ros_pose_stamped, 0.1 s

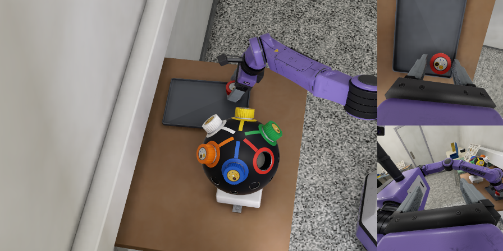R 358 -226 446, -13 98 -13, 99 11 -12, 94. L 722 83 47, 39 4 -92, 10 -99 0, 62. Base. Camera 438 1130 1585, 21 -49 -85, -96 -26 -9
right_pose: {position: {x: 0.3583, y: -0.2256, z: 0.4455}, orientation: {x: -0.531, y: -0.533, z: -0.403, w: 0.520}}
right_gripper: {position: 0.0940}
left_pose: {position: {x: 0.7224, y: 0.0826, z: 0.0470}, orientation: {x: -0.979, y: -0.050, z: -0.200, w: 0.010}}
left_gripper: {position: 0.0616}
base: {forward: 0.0000, left: 0.0000, turn_left: 0.000}

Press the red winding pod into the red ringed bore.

right_pose: {position: {x: 0.3581, y: -0.2256, z: 0.4456}, orientation: {x: -0.531, y: -0.533, z: -0.403, w: 0.520}}
left_pose: {position: {x: 0.7224, y: 0.0825, z: 0.0465}, orientation: {x: -0.978, y: -0.051, z: -0.200, w: 0.010}}
left_gripper: {position: 0.0216}
base: {forward: -0.0001, left: 0.0000, turn_left: 0.000}
